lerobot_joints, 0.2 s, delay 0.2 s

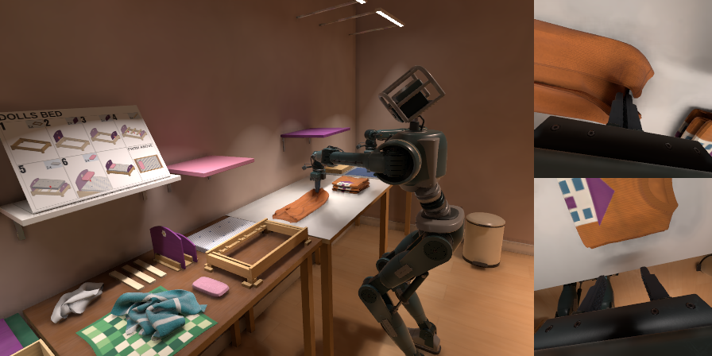R joints 117 83 -110 129 -82 93 -133, 325 -329 928, -1 1 -100, -1 -100 -1, 60. L joints 90 -9 -103 47 96 -76 56, 556 -79 838, 9 -4 -100, 1 -100 4, 3. Torso joints 322. Base. Camera -254 1430 1362, 60 -76 -25, -80 -60 -7
{"right_j1.pos": 117.3, "right_j2.pos": 82.6, "right_j3.pos": -110.2, "right_j4.pos": 129.4, "right_j5.pos": -82.3, "right_j6.pos": 93.0, "right_j7.pos": -133.2, "right_grip.pos": 54, "left_j1.pos": 90.0, "left_j2.pos": -8.9, "left_j3.pos": -103.4, "left_j4.pos": 47.1, "left_j5.pos": 96.4, "left_j6.pos": -75.6, "left_j7.pos": 56.3, "left_grip.pos": 3, "t1.pos": 321.8, "forward.pos": 0.0, "left.pos": 0.0, "turn_left.pos": 0.0}

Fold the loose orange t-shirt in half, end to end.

{"right_j1.pos": 117.3, "right_j2.pos": 82.6, "right_j3.pos": -110.2, "right_j4.pos": 129.4, "right_j5.pos": -82.3, "right_j6.pos": 93.0, "right_j7.pos": -133.2, "right_grip.pos": 54, "left_j1.pos": 94.6, "left_j2.pos": 4.2, "left_j3.pos": -97.7, "left_j4.pos": 61.7, "left_j5.pos": 98.5, "left_j6.pos": -76.0, "left_j7.pos": 57.3, "left_grip.pos": 2, "t1.pos": 321.8, "forward.pos": -0.1, "left.pos": 0.0, "turn_left.pos": 0.0}
